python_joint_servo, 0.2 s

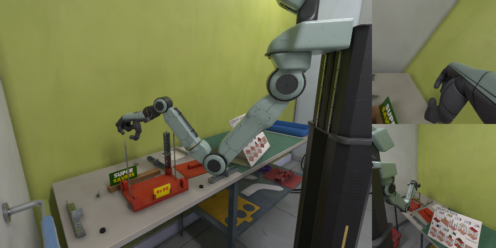R joints 8 31 111 -1 -81 -2, 762 -78 249, 40 -9 -91, 91 -11 40, 18, tips 21 28 129, 23 77 129, 8 52 88, -13 48 78. Torso joints 580. Base. Camera 287 761 528, 19 -95 -24, -98 -19 -2
arm.servo_j([0.132, 0.536, 1.940, -0.023, -1.413, -0.031])
arm.gripper.move(0.018)
arm.move_thumb(0.021, 0.028, 0.129)
arm.move_index(0.023, 0.077, 0.129)
arm.move_middle(0.008, 0.052, 0.088)
arm.move_ring(-0.013, 0.048, 0.078)
torso.move(0.580)
base.move(0.000, 0.000, 0.000)

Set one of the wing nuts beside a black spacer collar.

arm.servo_j([0.066, 0.609, 1.780, -0.001, -1.413, -0.064])
arm.gripper.move(0.015)
arm.move_thumb(0.022, 0.032, 0.129)
arm.move_index(0.023, 0.079, 0.131)
arm.move_middle(0.008, 0.052, 0.090)
arm.move_ring(-0.013, 0.048, 0.080)
